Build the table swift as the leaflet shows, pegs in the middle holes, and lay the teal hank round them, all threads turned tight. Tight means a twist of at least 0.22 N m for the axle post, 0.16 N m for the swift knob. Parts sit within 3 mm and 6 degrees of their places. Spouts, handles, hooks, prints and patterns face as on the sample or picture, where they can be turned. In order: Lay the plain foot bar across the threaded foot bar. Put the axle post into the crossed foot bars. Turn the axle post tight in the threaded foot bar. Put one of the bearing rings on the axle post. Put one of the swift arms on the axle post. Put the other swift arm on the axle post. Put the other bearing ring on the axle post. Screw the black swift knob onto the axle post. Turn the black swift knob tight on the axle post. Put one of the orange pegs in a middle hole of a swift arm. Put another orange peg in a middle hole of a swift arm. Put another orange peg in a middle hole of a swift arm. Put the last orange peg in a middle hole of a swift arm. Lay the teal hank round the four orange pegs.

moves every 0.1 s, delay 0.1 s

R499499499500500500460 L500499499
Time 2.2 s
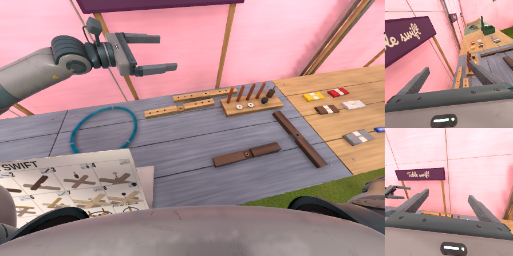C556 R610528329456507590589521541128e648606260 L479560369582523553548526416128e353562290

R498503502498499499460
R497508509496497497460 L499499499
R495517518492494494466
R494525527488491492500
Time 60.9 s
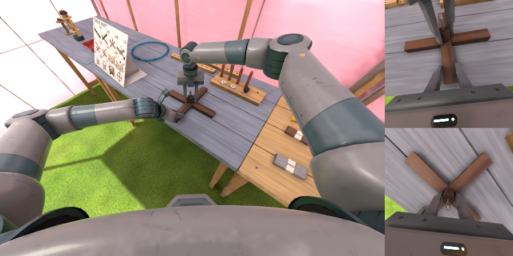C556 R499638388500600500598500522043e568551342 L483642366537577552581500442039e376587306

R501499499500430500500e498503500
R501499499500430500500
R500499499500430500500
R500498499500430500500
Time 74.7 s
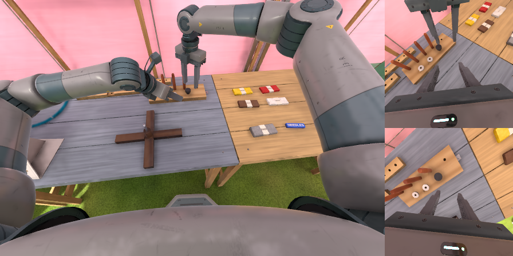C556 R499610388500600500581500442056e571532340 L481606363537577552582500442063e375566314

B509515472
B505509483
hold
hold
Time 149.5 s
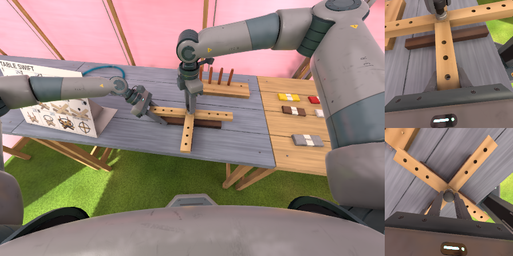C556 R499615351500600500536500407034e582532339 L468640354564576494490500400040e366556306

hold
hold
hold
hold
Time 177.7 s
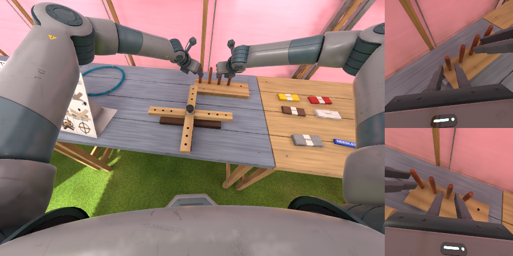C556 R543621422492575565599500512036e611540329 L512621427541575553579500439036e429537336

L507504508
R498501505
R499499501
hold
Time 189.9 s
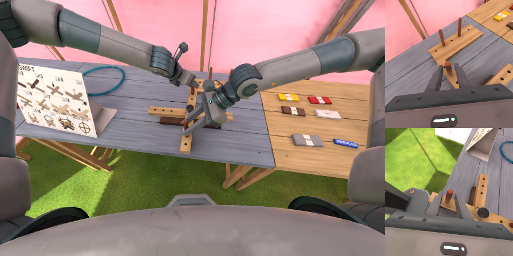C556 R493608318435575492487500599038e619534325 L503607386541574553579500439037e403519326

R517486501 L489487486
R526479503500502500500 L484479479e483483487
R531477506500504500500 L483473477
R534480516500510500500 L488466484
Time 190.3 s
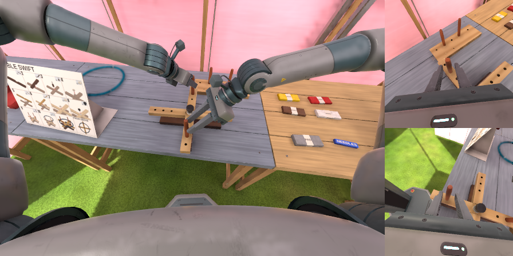C556 R500602320434575493489500599038e626532319 L499602381541574553579500439037e398515323

R536487528500517499497e533494470 L496459497e499467486
R535494541500522500500e528497473 L507454515e515463490
R534500548500525500500e523500477 L518453529e528464496
R533503552500525500500e519504482 L526461542e538475504
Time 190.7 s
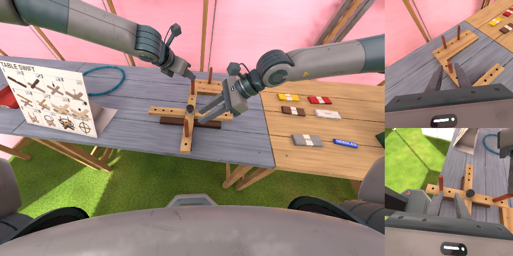C556 R511599331435575507510500600035e636531310 L500589383541574553579500439037e400504319

R532506553500525500500e514505486 L532473549e544489512
R532507554500526500500 L532495552e546508520
R532507554500526500500 L531514551
R532506554500526499500 L527535544
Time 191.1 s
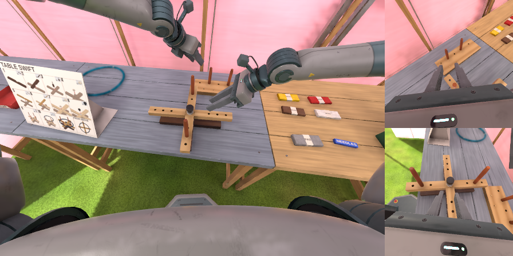C556 R521602349439575524537501593035e641532305 L510584400541575552579500438037e413503324

R532506554501526499500 L523548537
R532506554501526499500e501508500 L519558532e533548525
R532506553501526500500e498507503 L517560528
R533506552501526500500 L517556525
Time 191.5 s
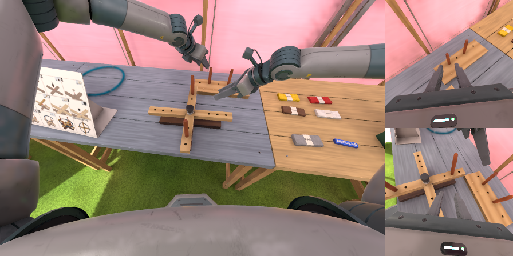C556 R532604366449576540562501578035e642535304 L517601411541575552579500438037e424517331

R533506552501526500500 L516549522
R533506552501526500500 L513538518
R533506552500526500500e489507513 L510526514
R533506551500526499500e487505515 L506515508
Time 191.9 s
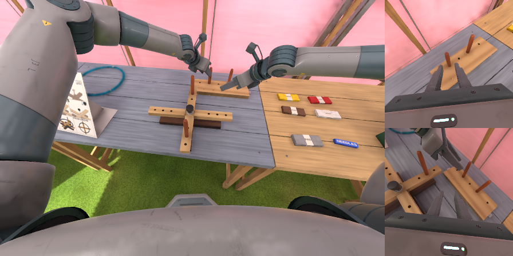C556 R541606381460575552580501560035e641537305 L522614418541574553579500438037e431527335

R534506551501526499500e486505516
R533508550501526499500e484508518
R531509550501526500500e480508521 L499499499
R525513546501524500500
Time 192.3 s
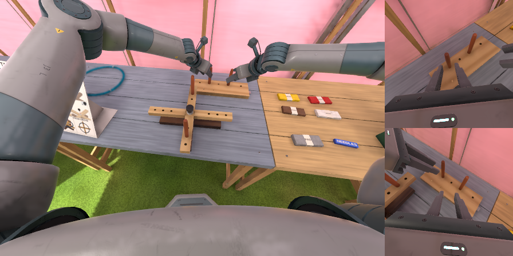C556 R554609400479576562595500532035e636539311 L523616419541574553579500438037e433531336

R519517540500521500500
R510518530500514499500
R504516521
R500511512
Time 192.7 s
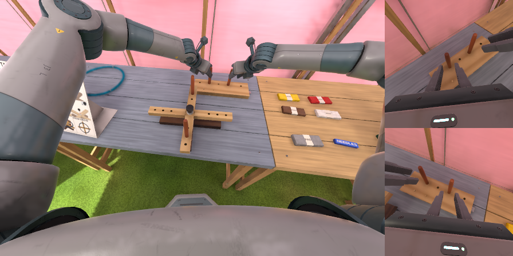C556 R559615412491576564599500514035e630543317 L523616419541574553579500438037e433531335

R499505505
R499501501501500500500
hold
hold
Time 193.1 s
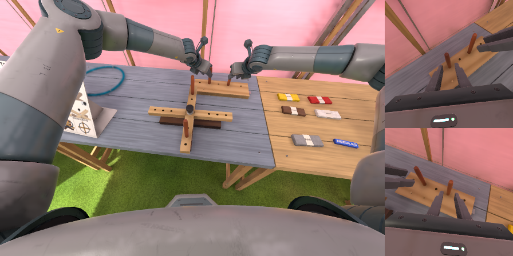C556 R558617413491576565599500513035e629544318 L523616419541574553579500438037e433531336

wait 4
R499498498 L498498498
hold
hold
R499498499
hold
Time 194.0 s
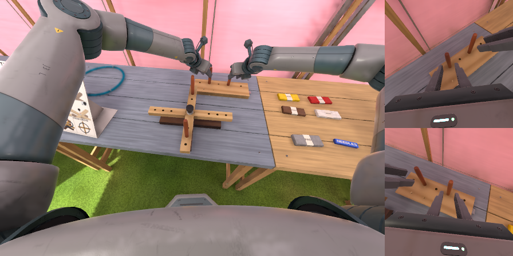C556 R558617413491575565599500513035e629544318 L523616419541574553579500438037e433530336

hold
R498503507 L504504504
R497508515 L509509510
R496512523 L514514516
R495513525e479507516 L515515519
R495512522 L514512518e525528503
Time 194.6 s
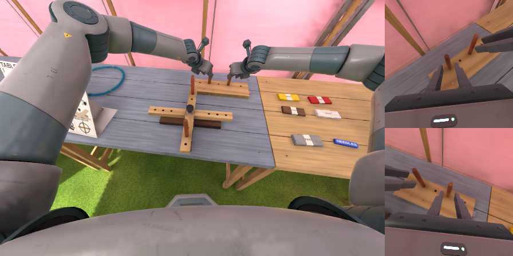C556 R558619419491576565599500513035e625546321 L526619423541574553579500438037e439536337

R496508518 L511508514e521524502
R498504511 L507503508e515515501
hold
hold
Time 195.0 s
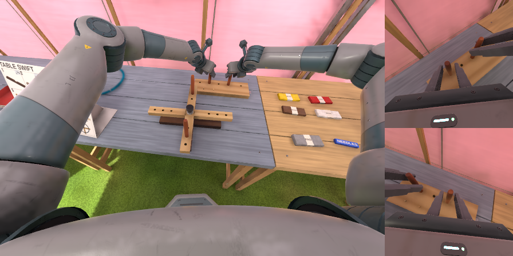C556 R557622424491576565599500513035e622546323 L529622427541574553579500438037e443541337

hold
hold
R499498499500500500465 L499499499500500500462
hold
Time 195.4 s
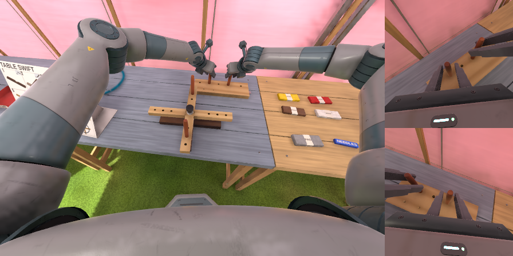C556 R557623425491575565599500513035e621546323 L530622428541574553579500438035e444541337

L499499498
hold
hold
hold
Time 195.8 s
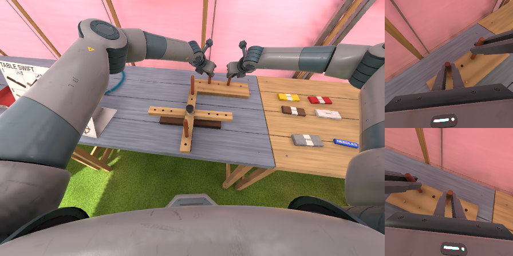C556 R557623425491576565599500513016e621546323 L530622428541574553579500438016e444541337

R499488499 L499488498
R499476498 L498477498
R497464495500497500500 L496463496
R494460489500492500500 L492456491
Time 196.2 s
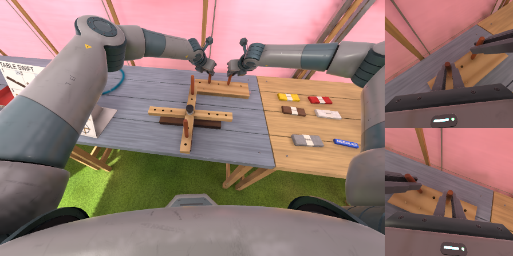C556 R557617424491576565599500514016e622544322 L529617428541574553579500438016e442538337

R489461476500485500500 L481453481
R484466462500480500500 L470452473
R479472451500476500500e526486477 L461455464e453451486
R477477444500475500500e526488476 L455459459
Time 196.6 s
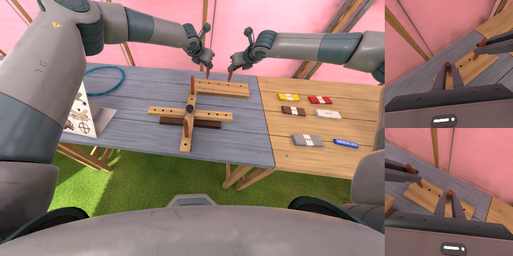C556 R553606415479575562595500532016e629538317 L522603421541574553579500439016e431524334

R476481441500474500500e523489477 L451465455
R476482440500474500500e522490477 L449472453
R475483440499474500500 L447479452
R476483439499474500500 L446485451
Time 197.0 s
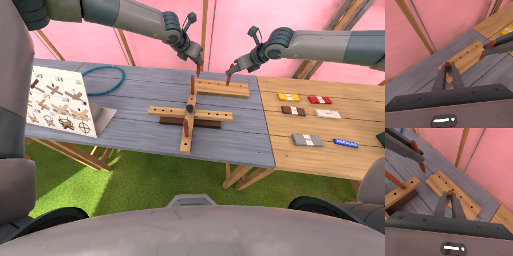C556 R546600397463575554582499557016e637534309 L506592408541574553579500439016e413510326

R476483439499473500500 L445491451
R477483438500473500500 L445495450e440492470
R477483438500473500500 L444499450e441496468
R477486440500474500500 L444500449
